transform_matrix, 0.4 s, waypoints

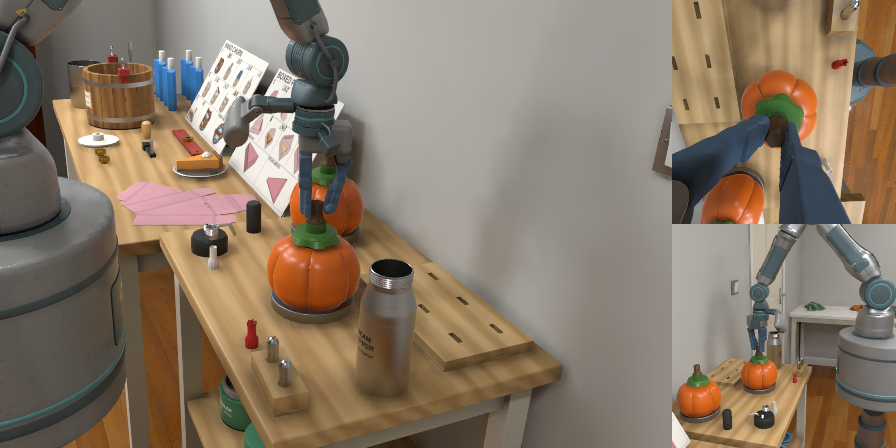R 493 116 183, 0 0 -100, -96 27 0, 20. Base. Camera 129 -902 622, 34 85 -40, 93 -35 5
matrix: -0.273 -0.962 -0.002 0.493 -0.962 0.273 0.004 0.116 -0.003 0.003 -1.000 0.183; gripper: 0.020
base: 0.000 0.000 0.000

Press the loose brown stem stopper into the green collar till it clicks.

matrix: -0.276 -0.961 -0.010 0.492 -0.961 0.276 0.003 0.116 0.000 0.010 -1.000 0.183; gripper: 0.050
base: 0.000 -0.001 0.000
